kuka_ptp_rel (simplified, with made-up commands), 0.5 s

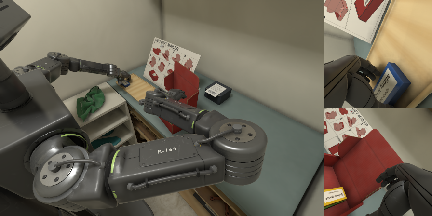R joints 97 41 -110 130 24 -69 89, 498 -61 1002, 35 3 -94, 88 32 34, 66, tips 13 0 104, 18 79 105, 3 78 106, -11 79 102, -23 80 90. L joints 64 64 -95 72 35 -34 39, 565 527 801, 0 43 -90, -100 -1 0, 59, tips 12 -4 104, 17 -75 105, 3 -75 105, -10 -76 102, -23 -77 91. Torso joints 731. Base. Camera 124 -425 1488, 45 55 -70, 74 -67 -6

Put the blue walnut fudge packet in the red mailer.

R: PTP_REL {A1 -0.01, A2 -0.05, A3 0.00, A4 -0.07, A5 0.02, A6 0.02, A7 -0.01}
L: PTP_REL {A1 -0.18, A2 -0.13, A3 0.03, A4 -0.27, A5 -0.07, A6 0.19, A7 0.06}
L: GRIP(48.9)
L: SET_thumb({thumb_x -0.2, thumb_y -4.7, thumb_z 0.0})
L: SET_index({index_x 0.7, index_y 4.8, index_z -0.1})
L: SET_middle({middle_x 0.0, middle_y 4.4, middle_z 0.0})
L: SET_ring({ring_x 0.0, ring_y 3.8, ring_z 0.0})
L: SET_little({little_x 0.1, little_y 7.3, little_z 0.4})
